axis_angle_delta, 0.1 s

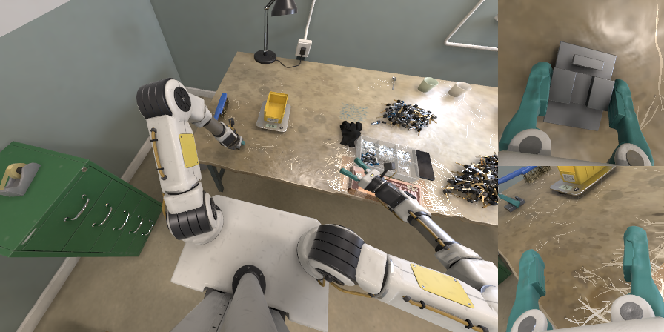R 412 -301 131, 66 73 -19, 74 -67 -1, 72. L 494 205 20, 53 0 -85, 0 -100 0, 50. Camera 5 15 716, 46 12 -88, 24 -97 0

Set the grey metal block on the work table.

right rotation: -0.49 -0.87 0.01 0.1
left position: 0.1 -0.1 0.0; gripper: 7.2
